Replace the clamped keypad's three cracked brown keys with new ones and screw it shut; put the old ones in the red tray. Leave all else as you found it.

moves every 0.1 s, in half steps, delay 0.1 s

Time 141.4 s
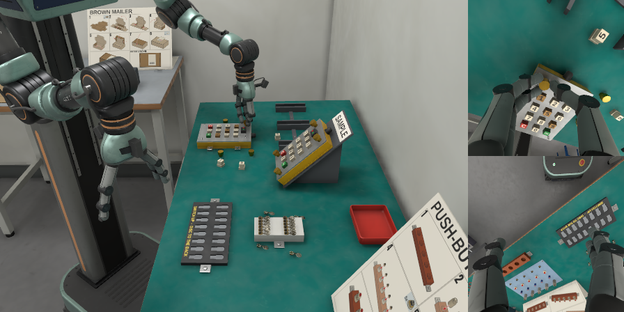C532 R442616409500600500561500580126t500425646i512574647m488574647e382583456 L501653555500600500529500404010t500514646i512487646m488487647e442571605

L496494499500618500500i500497500m500496500
L494496501500616500500
L494498501500614500500t500502500i500498500m500499500
L496498501500614500500i500498500
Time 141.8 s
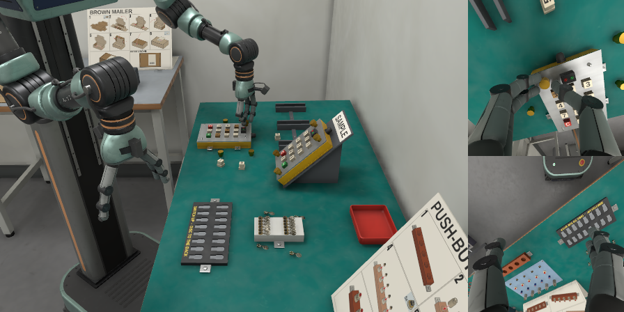C532 R442616409500600500561500580126t500425646i512574647m488574647e382583456 L500653555500600500445500416016t500517645i512484646m488483646e442571605

L496498501500612500500
L497498503500612500500
L497498503500614500500
L498498500500610500500
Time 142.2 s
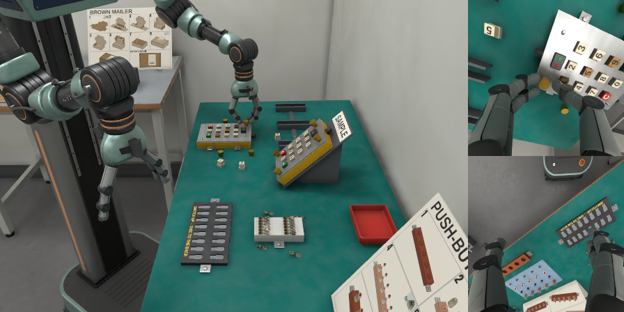C532 R442616409500600500561500580126t500425646i512574647m488574647e382583456 L500653556500600500401500485018t500518645i512483646m488483646e442571605

L498498500500612500500
L498498502500610500500
L498498502500612498500
L500498502500612498500
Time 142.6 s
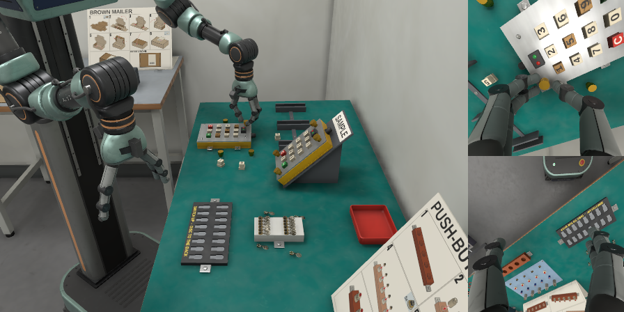C532 R442616409500600500561500580126t500425646i512574647m488574647e382583456 L500653556500600500423500563018t500518645i512483646m488483646e442571605

L500496502500614500500
L500496502500614500500
L500498500500612500500
L500498500502612500500
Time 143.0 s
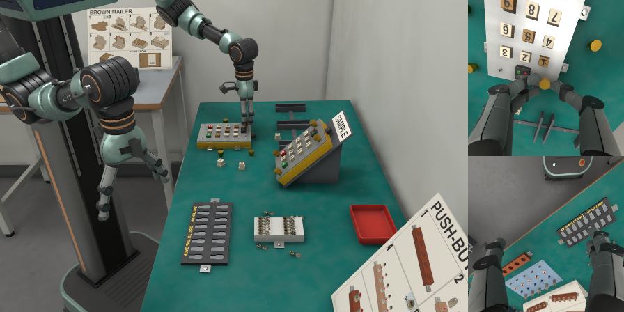C532 R442616409500600500561500580126t500425646i512574647m488574647e382583456 L500653556500600500506500600018t500518645i512483646m488483646e443570606

L500498500502612500500
L500498500500614500500
L500498498500612500500
L500498498500612500500
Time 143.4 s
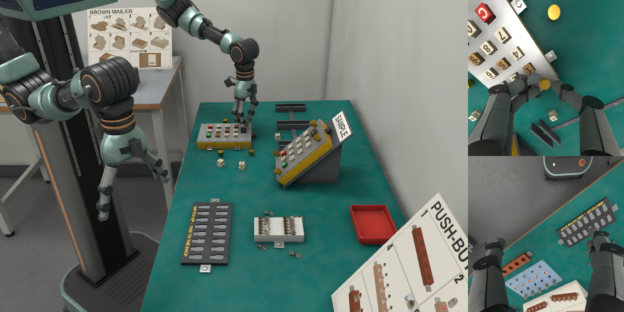C532 R442616409500600500561500580126t500425646i512574647m488574647e382583456 L501653556500600500572500569018t500518645i512483646m488483646e443571606

L498500498500610500500
L498500498500610500500
L498502498500612498500
L498502498500606498500
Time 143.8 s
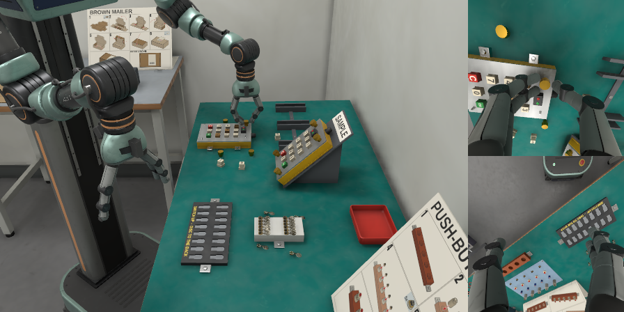C532 R442616409500600500561500580126t500425646i512574647m488574647e382583456 L501653556500600500600500493018t500518645i512483646m488483646e443571605

L498500498500568500500
L498498498500526500500
hold
hold
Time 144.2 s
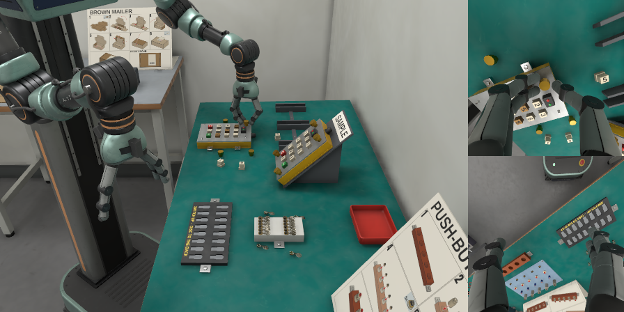C532 R442616409500600500561500580126t500425646i512574647m488574647e382583456 L501654556500600500588500453018t500518645i512483646m488483646e442572604

L498498500500498500500t500497500i500502500m500502500
Lt500496500i500504500m500504500
L498498500500498500500t500496500
L498498500500496500500t500496500i500504500m500504500
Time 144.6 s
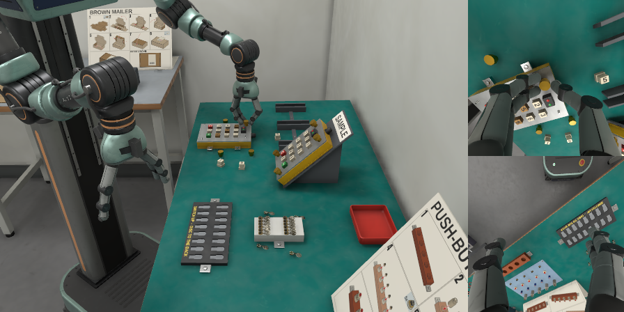C532 R442616409500600500561500580126t500425646i512574647m488574647e382583456 L501654556500600500589500454013t500515645i512485646m488485646e442572604

L498496500500494500500t500501500i500504500m500504500
L498496500500482500500t500501500i500504500m500499500
L498498500500444500500t500499500i500499500m500501500
L498498500500406500500t500495499i500502499m500503499
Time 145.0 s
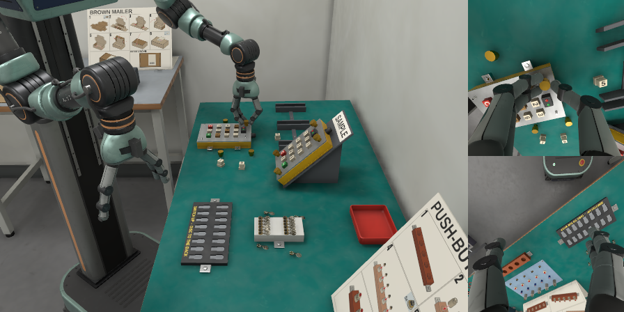C532 R442616409500600500561500580126t500425646i512574647m488574647e382583456 L501654556500600500594500465012t500516646i512488647m488486647e443571605

L498498500500388500500t500491497i500504498m500506498
L497498503500384500500t500491496i500506497m500507497
L497498503500386500500
L494496501500388500500t500492497i500506498m500507498
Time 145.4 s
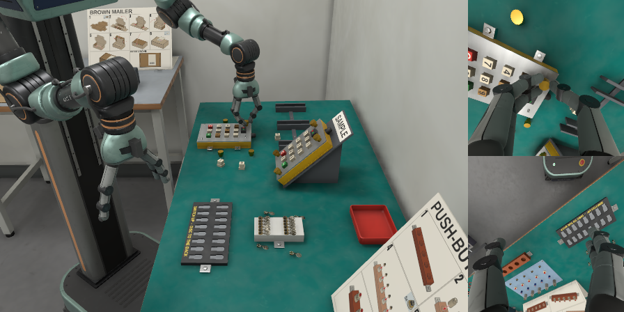C532 R442616409500600500561500580126t500425646i512574647m488574647e382583456 L501654556500600500589500545008t500513645i512488646m488487646e443571605

L494496501500390500500
L496498501500390500500
L496496501500386500500
L494496499500390500500
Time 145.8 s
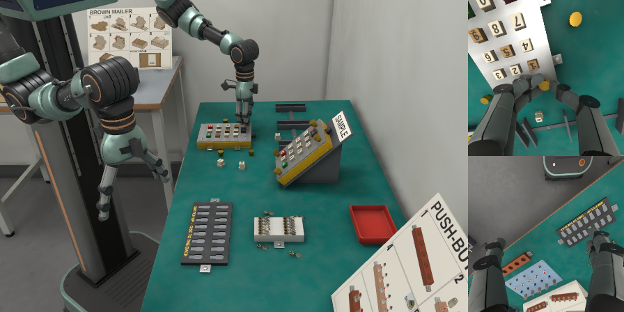C532 R442616409500600500561500580126t500425646i512574647m488574647e382583456 L501654556500600500526500596008t500513645i512489646m488488646e442571605

L496498499500388500500
L496498499500384500500
L496498499500384500500
L495498497500384500500
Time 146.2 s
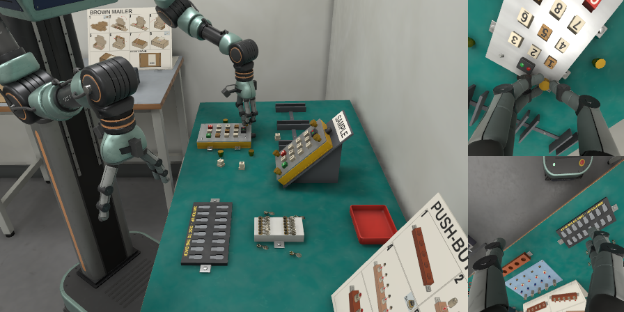C532 R442616409500600500561500580126t500425646i512574647m488574647e382583456 L500654556500600500445500584008t500513645i512489646m488488647e442571605

L497498497500382500500
L497498497500384500500
L497496497500384500500
L498496498500384500500
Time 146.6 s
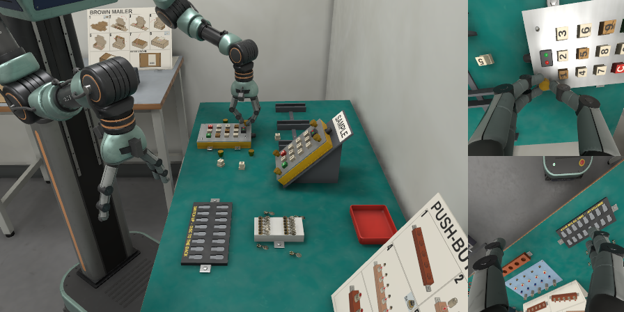C532 R442616409500600500561500580126t500425646i512574647m488574647e382583456 L500654556500600500401500511008t500513645i512489646m488488647e442571605

L500498498500384500500
L500498498500384500500
L500498498500384498500
L500498498500382498500
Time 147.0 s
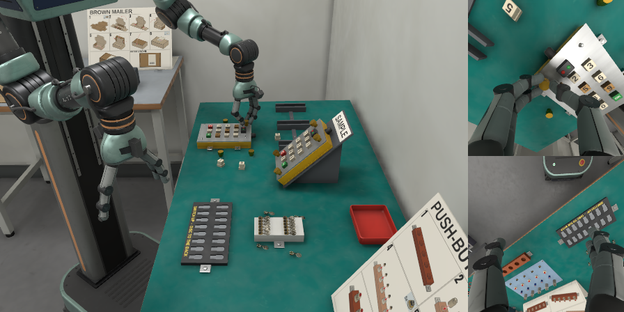C532 R442616409500600500561500580126t500425646i512574647m488574647e382583456 L500654555500600500427500431008t500513645i512489646m488488647e442572604

L500498500500384500500
L500498500500382500500
L500498500500384500500
L500498500500384500500
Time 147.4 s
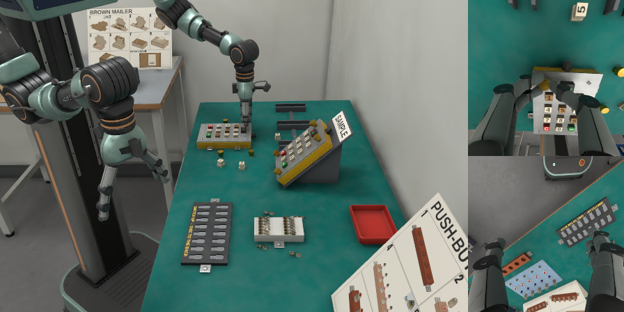C532 R442616409500600500561500580126t500425646i512574647m488574647e382583456 L501654555500600500506500400008t500513645i512489646m488488647e442572604

L498498500500418500500
L498498500500464498500
Lt500494498i500503499m500505498
L498498500500500500500
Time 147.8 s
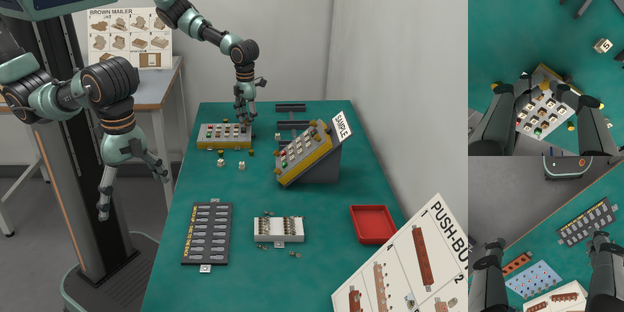C532 R442616409500600500561500580126t500425646i512574647m488574647e382583456 L501654555500600500552500415008t500513645i512489646m488488647e442572604

hold
Lt500495498i500502499m500504498
Lt500498499i500501500m500502499
L498498500500502500500t500501500i500499500m500499500
L498496498500534500500t500502500i500498500m500498500
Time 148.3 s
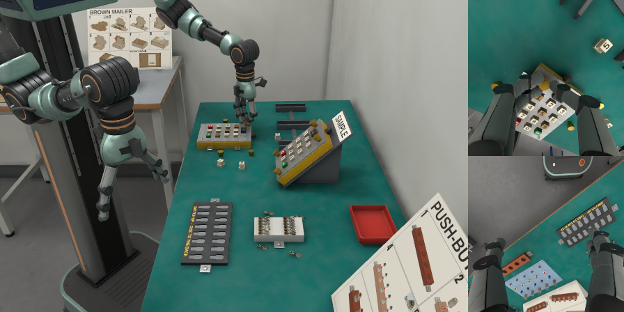C532 R442616409500600500561500580126t500425646i512574647m488574647e382583456 L501654555500600500551500414009t500514645i512488646m488487646e442572604

L496496499500578500500t500503500i500497500m500497500
L496496499500604500500t500504500i500496500m500496500
L496496499500608500500t500503500m500497500
L496496501500610500500
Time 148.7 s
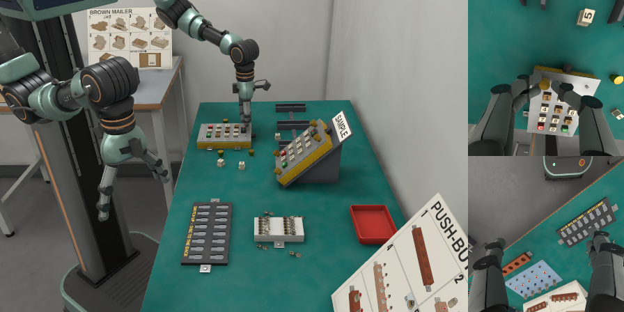C532 R442616409500600500561500580126t500425646i512574647m488574647e382583456 L501653555500600500495500400016t500517646i512485646m488484647e442572604

L494496501500610500500
L494496501500612498500i500499500
L496498501500608498500
L497498503500608500500
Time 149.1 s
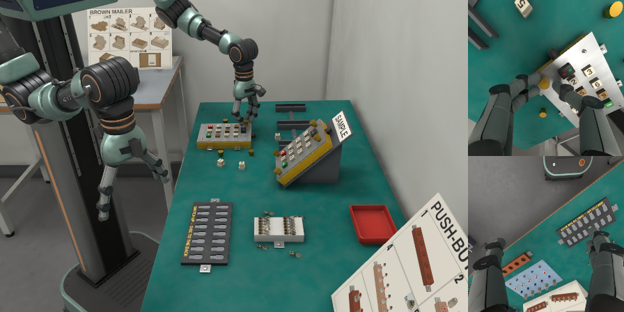C532 R442616409500600500561500580126t500425646i512574647m488574647e382583456 L500653555500600500423500436018t500518646i512483646m488483647e442571605

L497498503500608500500
L498498502500610500500
L498498500500610500500
L498498500500610500500
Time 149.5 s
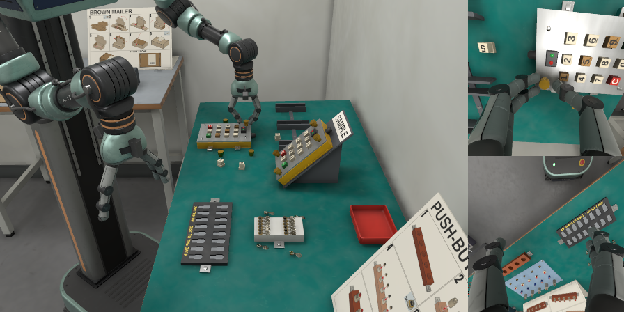C532 R442616409500600500561500580126t500425646i512574647m488574647e382583456 L500653556500600500401500513019t500518646i512483646m488483647e442571606

L498498502500608500500
L498498502500608500500
L498498502500612500500
L500498502500610500500
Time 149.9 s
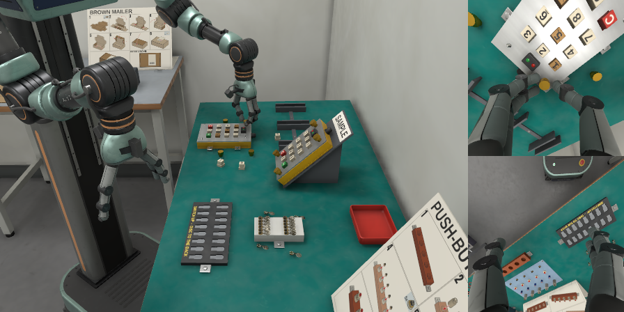C532 R442616409500600500561500580126t500425646i512574647m488574647e382583456 L500653556500600500442500581019t500518646i512483646m488483647e442571606

L500498502500610498500
L500498500500608498500
L500498500502610500500
L500496500502610500500
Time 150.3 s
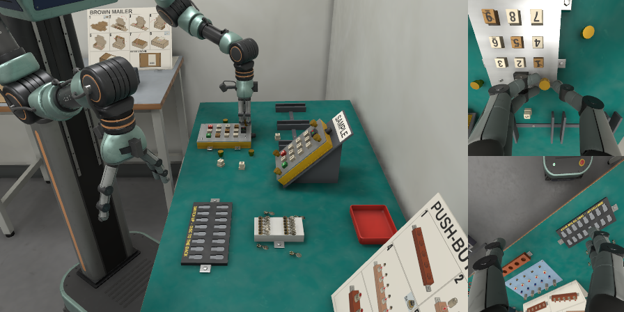C532 R442616409500600500561500580126t500425646i512574647m488574647e382583456 L500653556500600500520500598019t500518646i512483646m488483647e443570606

L500498500500610500500
L500500498500610500500
L500500498500608500500
L498500498500610500500
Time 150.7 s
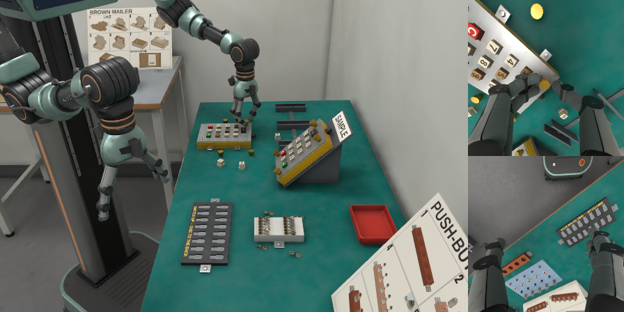C532 R442616409500600500561500580126t500425646i512574647m488574647e382583456 L501653556500600500586500552019t500518646i512483646m488483647e443571605

L498502498500608500500
L498500498500578498500
L498498498500532498500
L498498500500506500500
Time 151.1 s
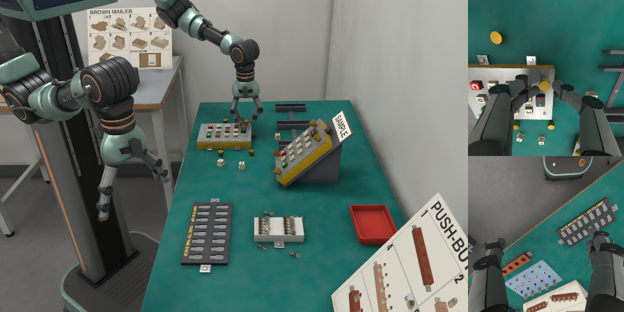C532 R442616409500600500561500580126t500425646i512574647m488574647e382583456 L501654556500600500599500489019t500518646i512483646m488483647e443571605

hold
L498498500500500500500t500498500i500501500m500502500
L498498498t500495500i500504500m500505500
Lt500495500
L498498498500498500500t500495500i500505500m500505500
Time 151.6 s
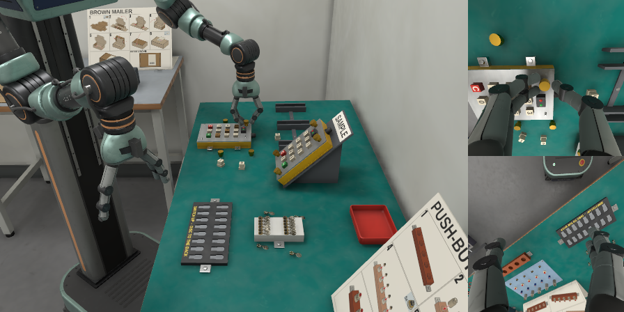C532 R442616409500600500561500580126t500425646i512574647m488574647e382583456 L501654556500600500599500488016t500517646i512484646m488484647e443571605

L498498500500496500500t500499500i500505500m500505500
L498498500500494500500i500505500m500501500
L498498500500490500500t500496499i500501500m500502499
L498498500500460500500t500492497i500502498m500504498
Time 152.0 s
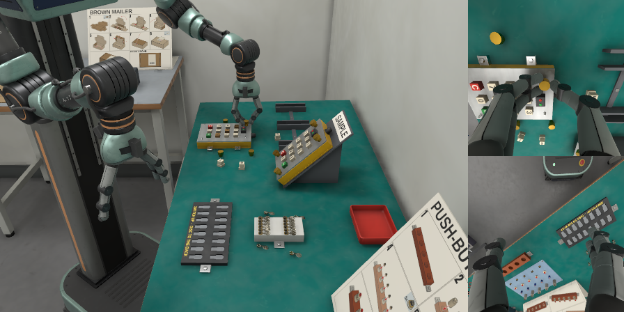C532 R442616409500600500561500580126t500425646i512574647m488574647e382583456 L501654556500600500600500492010t500515646i512488647m488487647e443571605

L498498502500418500500t500491497i500503498m500506498
L497498503500394500500t500493497
L494498501500388500500t500493497i500505498
L494496501500386500500t500492497m500508497
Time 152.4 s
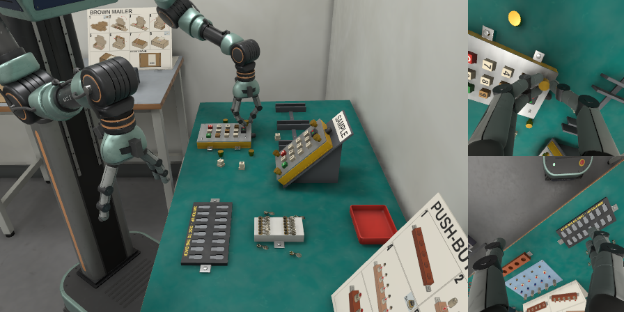C532 R442616409500600500561500580126t500425646i512574647m488574647e382583456 L501654556500600500591500541008t500513646i512488646m488487647e443571605

L494496501500388500500t500490496i500506498
L496498501500388500500
L496498499500388500500
L494496499500386500500
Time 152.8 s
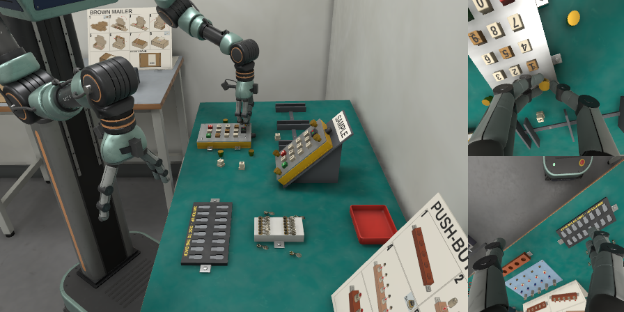C532 R442616409500600500561500580126t500425646i512574647m488574647e382583456 L501654557500600500530500595008t500513646i512488646m488488647e443571605

L496496499500386500500
L496498499500388500500
L495498497500388500500
L495496497500386500500
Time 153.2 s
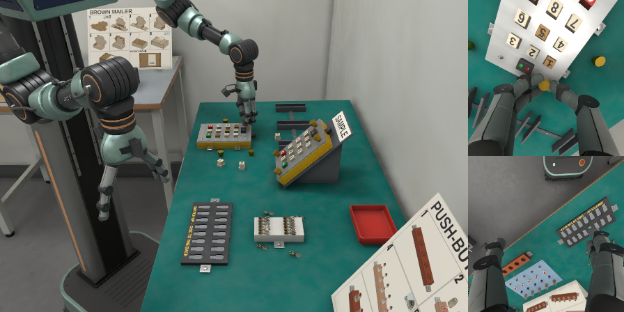C532 R442616409500600500561500580126t500425646i512574647m488574647e382583456 L500654556500600500440500580008t500513646i512488646m488488647e442571605

L497496497500386500500
L497498497500388500500
L497498497500388500500
L500496498500390500500
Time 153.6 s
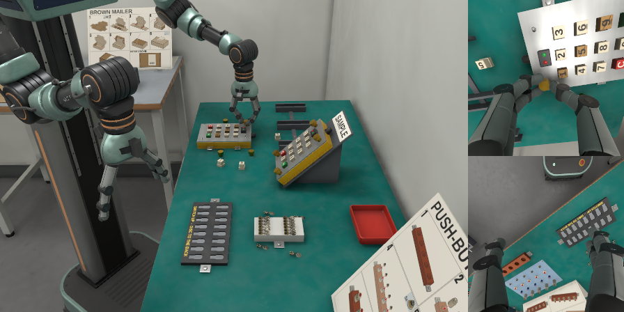C532 R442616409500600500561500580126t500425646i512574647m488574647e382583456 L500654556500600500402500517008t500513646i512488646m488488647e442571605

L500498498500388500500
L500498498500386500500
L500496498500390500500
L500496498500386500500
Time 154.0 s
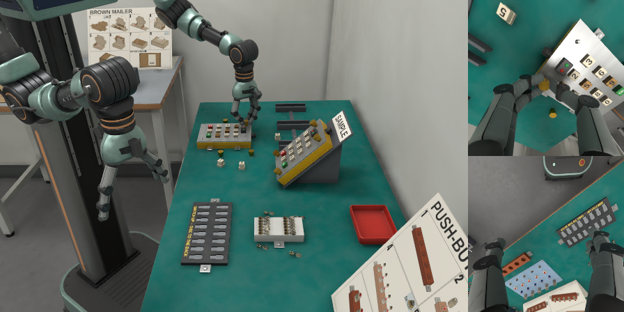C532 R442616409500600500561500580126t500425646i512574647m488574647e382583456 L500654555500600500421500439008t500513646i512488646m488488647e442572604

L500496500500386500500
L500496500500386498500
L500496500500390500500
L500496500500388500500
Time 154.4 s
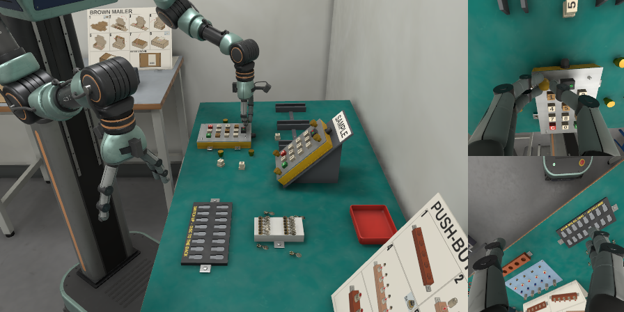C532 R442616409500600500561500580126t500425646i512574647m488574647e382583456 L501653555500600500493500400008t500513646i512488646m488488647e442572605

L500496502500412500500
L498496500500456500500
hold
hold
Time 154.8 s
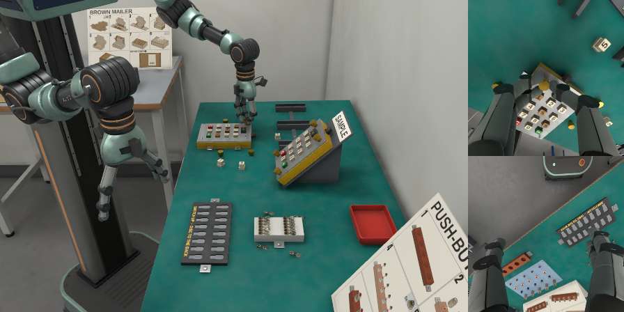C532 R442616409500600500561500580126t500425646i512574647m488574647e382583456 L501653555500600500551500414008t500513646i512488646m488488647e443571605

L498486502502504500500
L499476506500512500500
L501478514500530500500
L503490522500548500500
